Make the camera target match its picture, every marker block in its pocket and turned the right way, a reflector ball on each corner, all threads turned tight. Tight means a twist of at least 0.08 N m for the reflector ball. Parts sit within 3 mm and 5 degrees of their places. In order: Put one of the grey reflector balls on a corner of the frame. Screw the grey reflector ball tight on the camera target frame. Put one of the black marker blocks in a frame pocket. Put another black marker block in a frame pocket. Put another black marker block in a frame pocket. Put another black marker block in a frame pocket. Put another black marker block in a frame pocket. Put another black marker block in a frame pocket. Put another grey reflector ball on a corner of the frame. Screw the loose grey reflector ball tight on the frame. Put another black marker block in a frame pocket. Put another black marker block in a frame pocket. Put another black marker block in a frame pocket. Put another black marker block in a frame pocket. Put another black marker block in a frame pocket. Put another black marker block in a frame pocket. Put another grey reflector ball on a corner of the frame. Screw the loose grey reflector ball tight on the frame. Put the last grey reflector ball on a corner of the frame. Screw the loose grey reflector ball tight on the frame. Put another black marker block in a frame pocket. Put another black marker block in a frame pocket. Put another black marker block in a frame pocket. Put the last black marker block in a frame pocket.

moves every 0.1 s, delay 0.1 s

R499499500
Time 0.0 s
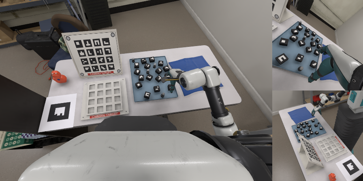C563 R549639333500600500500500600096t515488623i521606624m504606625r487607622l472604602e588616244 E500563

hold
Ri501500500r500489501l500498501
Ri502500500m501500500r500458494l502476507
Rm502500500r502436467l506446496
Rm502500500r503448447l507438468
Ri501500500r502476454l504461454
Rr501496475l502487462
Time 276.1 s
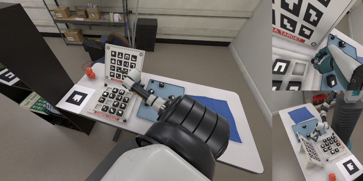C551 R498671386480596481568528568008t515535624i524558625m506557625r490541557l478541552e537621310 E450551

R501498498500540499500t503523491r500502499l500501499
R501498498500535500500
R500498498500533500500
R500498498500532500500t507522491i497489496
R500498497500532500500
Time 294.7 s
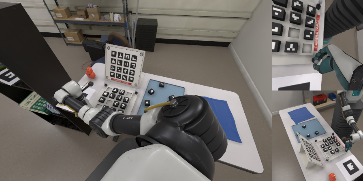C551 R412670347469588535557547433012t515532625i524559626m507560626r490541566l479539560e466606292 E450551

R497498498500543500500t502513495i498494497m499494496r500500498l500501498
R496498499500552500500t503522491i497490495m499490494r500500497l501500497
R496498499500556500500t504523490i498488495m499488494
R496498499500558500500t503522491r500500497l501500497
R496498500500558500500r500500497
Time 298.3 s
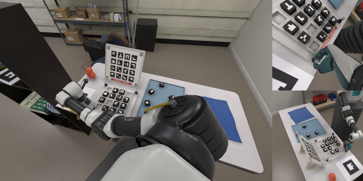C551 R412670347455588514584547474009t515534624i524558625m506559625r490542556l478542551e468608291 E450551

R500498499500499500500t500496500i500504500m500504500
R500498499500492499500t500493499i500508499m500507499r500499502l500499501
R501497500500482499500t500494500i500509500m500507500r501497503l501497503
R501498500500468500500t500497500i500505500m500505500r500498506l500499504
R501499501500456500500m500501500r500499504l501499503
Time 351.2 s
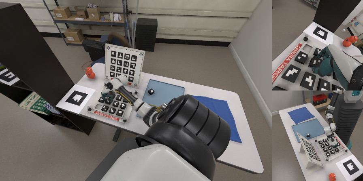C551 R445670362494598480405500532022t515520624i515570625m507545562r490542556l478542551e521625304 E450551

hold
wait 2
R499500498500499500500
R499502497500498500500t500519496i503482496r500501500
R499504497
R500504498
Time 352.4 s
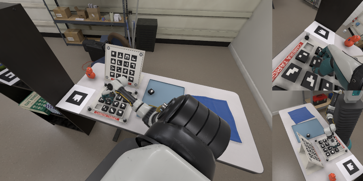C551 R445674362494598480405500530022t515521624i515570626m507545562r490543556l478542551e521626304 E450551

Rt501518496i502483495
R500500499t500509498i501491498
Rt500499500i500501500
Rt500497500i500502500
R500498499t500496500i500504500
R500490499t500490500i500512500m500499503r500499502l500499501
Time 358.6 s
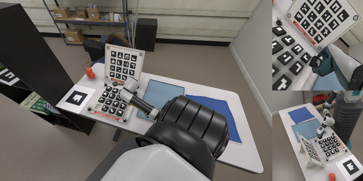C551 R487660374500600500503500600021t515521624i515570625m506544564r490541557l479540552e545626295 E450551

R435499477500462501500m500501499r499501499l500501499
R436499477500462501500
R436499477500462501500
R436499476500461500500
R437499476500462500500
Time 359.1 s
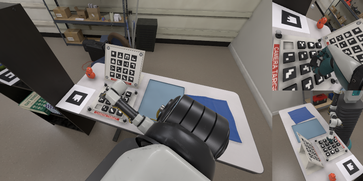C551 R455660363500600500441500581022t515521624i515570625m506545563r490542556l478542551e523632287 E450551

R438500477500463501500
R445503480499467501500
R455507483499472501500
R470515488499481500500
R484521493500490500500
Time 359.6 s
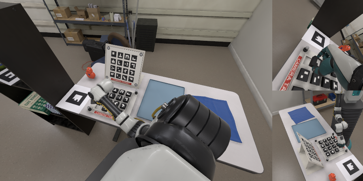C551 R428663353500600500406500535022t515521624i515570625m506545563r490542556l478542550e501628287 E450551

R494521496500496500500
R499517498
R501509498
R501503499
hold
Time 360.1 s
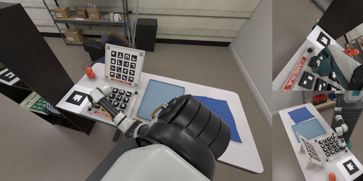C551 R426670352500600500405500531022t515521624i515570625m506545563r490542556l478542550e500628287 E450551

hold
hold
hold
hold
R501498498
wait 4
R499500498
R500502497
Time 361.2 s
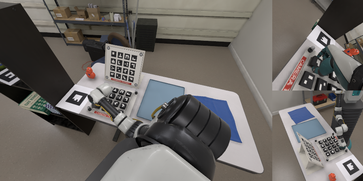C551 R426670352500600500405500531022t515521624i515570625m506545563r490542556l478542550e500629287 E450551

R500504497
R500505497
R500505498
R500505499
R500503499
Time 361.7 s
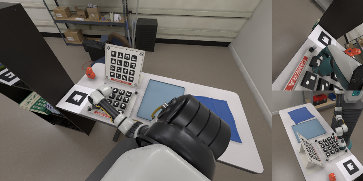C551 R426673352500600500405500531022t515521624i515570625m506545563r490542556l478542550e501629286 E450551

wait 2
R500500499t501513497i502487497
Rt500504499i500496499
Rt500499500i500501500
R500497499t500497500i500504500
R500490499t500496500i500506500m500500501
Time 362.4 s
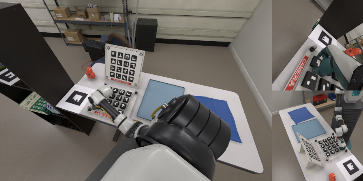C551 R426674352500600500405500531024t515519624i515570625m506545563r490542556l478542550e501629286 E450551

R500482501500499499500t500485500i500517500m500499505r500498503l500499501
R503472506501497500500t500488500i500514500m500499506r500498506l501498505
R508467513501495500500t500492500i500509500m500500506r500499505l500498504
R517468526501492500500m500500506r500500503l501499506
R524474538501489500500m500500505r500500502
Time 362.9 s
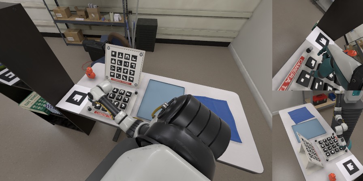C551 R428663356500600501404500527044t515506624i515587625m506544569r490541561l478540555e503627293 E450551

R529476548501485501500m500499504r500500502l501500504
R533477554501483501500r500500502l500500502
R535475558501482502500r500500502
R535476558501482502500r500500502l500500501
R533476555501483502500r500500502
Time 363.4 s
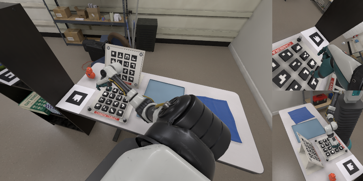C551 R443652381498600503400498500044t515506624i515587625m506543574r490541564l478539559e514614321 E450551

R531477551501484501500
R527480544501487501500
R522484535501489501500
R516488523501492501500
R509492512501495501500
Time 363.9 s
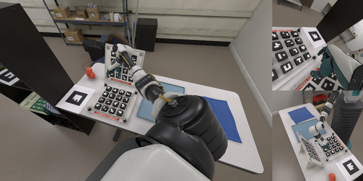C551 R456644403496600503403496478044t515506624i515587625m506543574r490541566l478539560e510596335 E450551

R504496504
R502497500
hold
hold
hold
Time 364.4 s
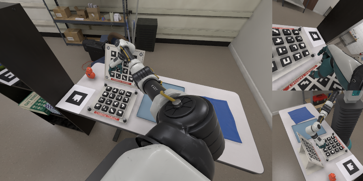C551 R458642407495600504404496473044t515506624i515587625m506543574r490541566l478539560e507590339 E450551

hold
hold
R500498497
R501497496
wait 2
R500498498
hold
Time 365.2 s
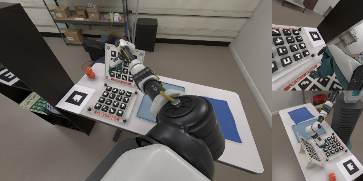C551 R459642406495600504404496473044t515506624i515587625m506543574r490541566l478539560e508591338 E450551

hold
hold
hold
hold
hold
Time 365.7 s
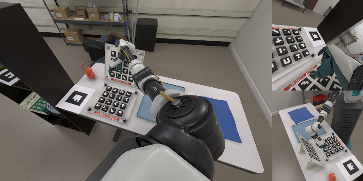C551 R458642406495600504404496473044t515506624i515587625m506543574r490541566l478539560e508591338 E450551

hold
hold
hold
hold
hold
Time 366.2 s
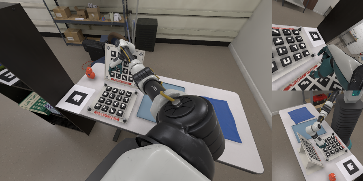C551 R458642406495600504404496473044t515506624i515587625m506543574r490541566l478539560e508591338 E450551

done
